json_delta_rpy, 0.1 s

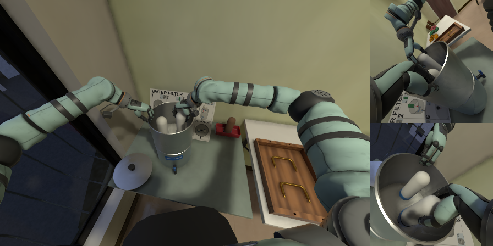R 514 -65 320, 0 0 -100, 66 75 0, 44, tips 13 12 105, 17 69 105, 3 68 105. L 512 86 328, 0 -14 -99, -1 99 -14, 0, tips 13 -35 104, 17 -44 104, 3 -43 105. Base. Camera 106 -13 727, 67 -11 -73, -16 -99 1

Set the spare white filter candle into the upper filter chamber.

{"right": {"position": {"x": 0.1, "y": 0.4, "z": -4.9}, "grip": 0.37, "thumb": {"thumb_x": -1.8, "thumb_y": -8.0, "thumb_z": 5.1}, "index": {"index_x": -0.6, "index_y": 5.1, "index_z": 3.0}, "middle": {"middle_x": 0.0, "middle_y": 2.0, "middle_z": 1.0}}}
